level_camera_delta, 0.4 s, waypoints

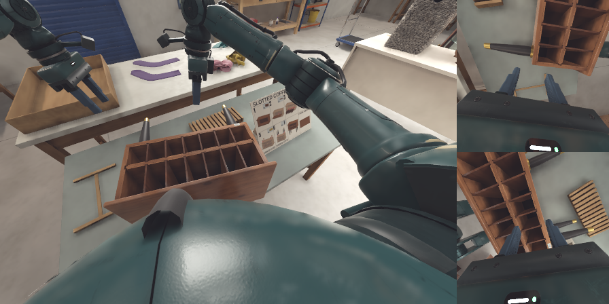R -104 279 446, -18 98 -9, -18 6 98, 52. L -387 275 400, 19 98 -1, 17 -5 -98, 52. Base. Head -17 52. Camera 692, 0 79 61, 100 0 0

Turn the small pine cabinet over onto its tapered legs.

R500595500 L500596500500500500500 E500500
